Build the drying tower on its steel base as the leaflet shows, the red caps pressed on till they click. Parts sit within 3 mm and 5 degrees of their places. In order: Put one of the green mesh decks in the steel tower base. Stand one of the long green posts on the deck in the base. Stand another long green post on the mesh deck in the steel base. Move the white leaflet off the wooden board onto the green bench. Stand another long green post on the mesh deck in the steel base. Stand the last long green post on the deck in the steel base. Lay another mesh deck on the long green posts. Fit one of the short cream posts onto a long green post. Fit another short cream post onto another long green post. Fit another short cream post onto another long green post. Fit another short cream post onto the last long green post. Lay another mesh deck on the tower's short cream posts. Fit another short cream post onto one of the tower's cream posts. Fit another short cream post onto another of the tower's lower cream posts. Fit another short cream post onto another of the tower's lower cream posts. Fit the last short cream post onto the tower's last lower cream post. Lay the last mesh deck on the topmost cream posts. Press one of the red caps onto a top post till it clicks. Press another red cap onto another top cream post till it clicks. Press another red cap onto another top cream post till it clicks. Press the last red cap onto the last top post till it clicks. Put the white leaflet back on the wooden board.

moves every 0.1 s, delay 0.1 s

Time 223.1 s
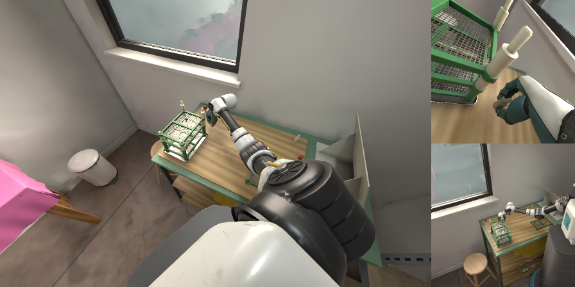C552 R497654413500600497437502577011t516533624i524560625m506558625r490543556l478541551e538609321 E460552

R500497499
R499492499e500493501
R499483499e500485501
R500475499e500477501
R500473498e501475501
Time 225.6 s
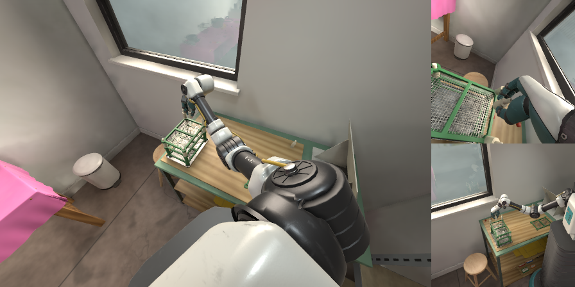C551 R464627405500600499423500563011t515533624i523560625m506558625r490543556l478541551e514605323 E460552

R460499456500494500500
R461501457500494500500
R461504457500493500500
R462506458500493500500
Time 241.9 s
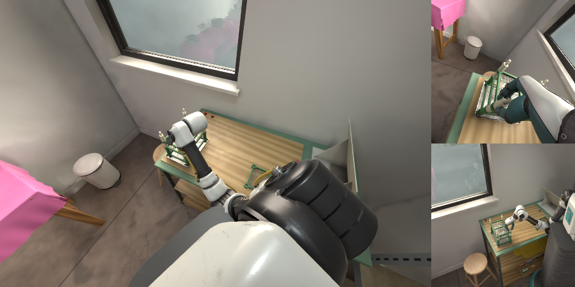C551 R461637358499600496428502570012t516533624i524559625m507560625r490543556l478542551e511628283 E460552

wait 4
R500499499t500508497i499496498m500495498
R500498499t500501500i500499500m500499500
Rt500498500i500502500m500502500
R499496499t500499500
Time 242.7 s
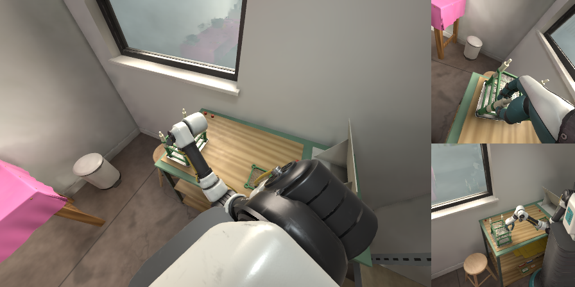C551 R461637357499600496428502570013t516532624i524560625m507560626r490543556l478542551e511628283 E460552

R500486499500501500500t500498500i500503500m500503500
R500475499500503500500t500496500i500505500m500505500r500499501l500499501
R500466500500508500500r500499502
R500464502500514500500r500498506l501498505
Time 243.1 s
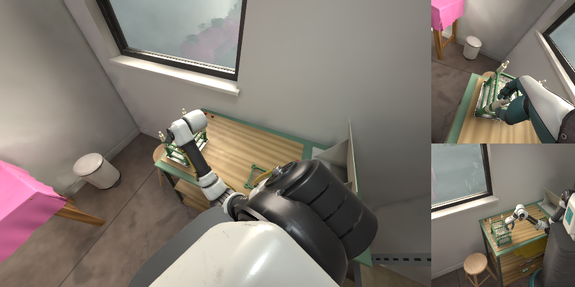C551 R461633357499600496429502571019t516530625i524563625m507564626r490543556l478542551e509627284 E460552

R502468505500518500500r500499504l500499503
R504475509500519499500r500498507l501499506
R506485512500519499500r500499505
R507493515500519499500t499500500l501499504
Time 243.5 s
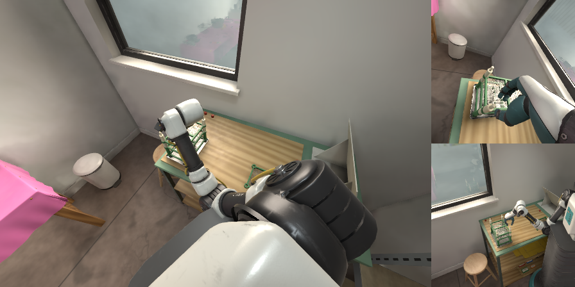C551 R462621360498600497447502585025t516527625i524566625m507567626r490541561l478540555e501623287 E460552

R508499516501519499500r500500502l500500502
R508502516501518499500l500500501
R508505514500518500500
R508507513500518500500
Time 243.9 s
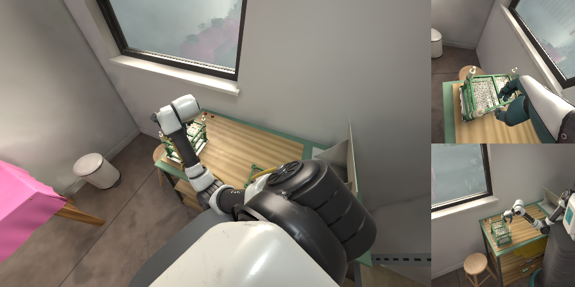C551 R466620366498600497471502596025t515527625i524566625m507567626r490540566l479539559e499621290 E460552

R507507511500518500500
R506507510501518499500
R505505507501514499500
R503504504500509499500
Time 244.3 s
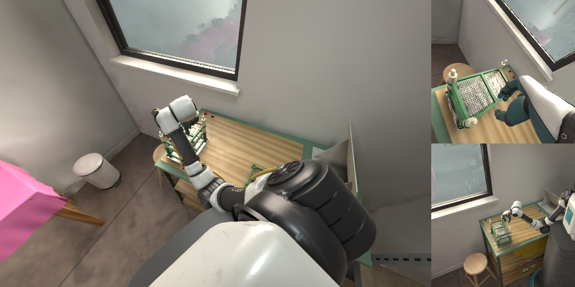C551 R469623372497600497496503600025t515527625i524566625m507567626r490540566l479539559e500621291 E460552

R502502502500505500500
hold
hold
R500498498
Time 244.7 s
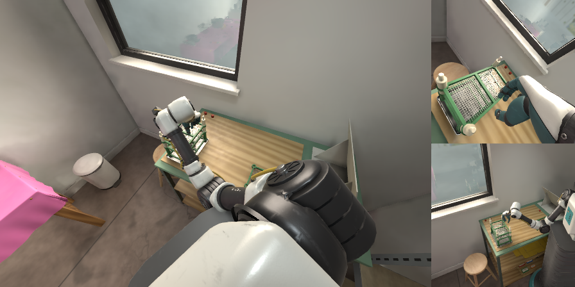C551 R470625374497600498505502600025t515527625i524566625m507567626r490540566l479539559e500621292 E460552

hold
hold
B501501499
B505507490
B512518473
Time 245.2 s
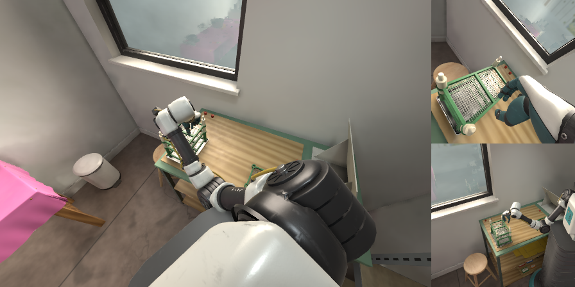C551 R469625373497600498505502600025t515527625i524566625m507567626r490540566l479539559e499621292 E460552

B520530456
B527539444
B529542439
B528540442
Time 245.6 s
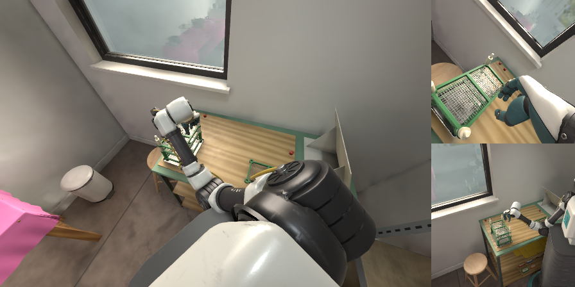C551 R468624373497600498505502600025t515527625i524566625m507567626r490540566l479539559e499621292 E460552

B523533451
B515521467
B506508486
hold
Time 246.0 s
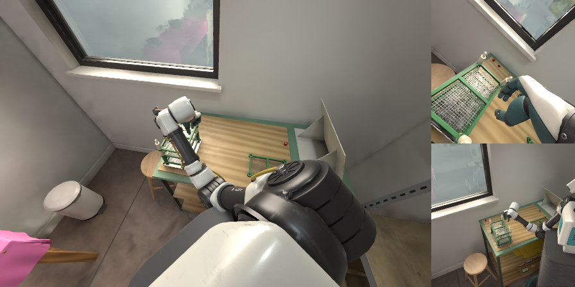C551 R471625374498600498505502600025t515527625i524566625m507567626r490540566l479539559e504621293 E460552

hold
hold
hold
hold
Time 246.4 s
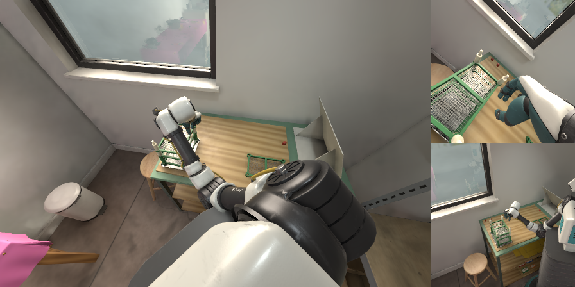C551 R469625373497600498505502600025t515527625i524566625m507567626r490540566l479539559e499621292 E460552

hold
hold
hold
hold
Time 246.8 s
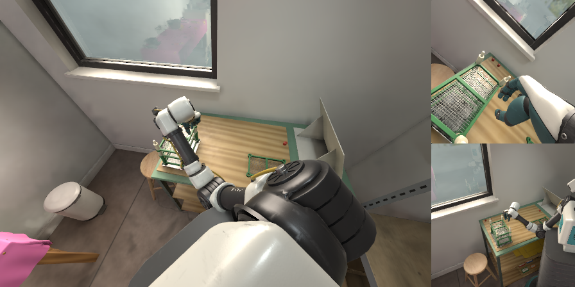C551 R470625373498600498505502600025t515527625i524566625m507567626r490540566l479539559e500621292 E460552

hold
R508502499500504500500
R518507500500508500500
R532513500500513500500
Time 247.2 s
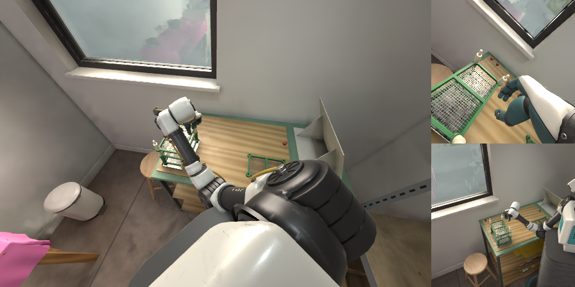C551 R472626374497600498508503600025t515527625i524566625m507567626r490540566l479539559e501621292 E460552

R542517500501517500500
R548520500501519499500
R549521499500519499500
R548521497500520499500
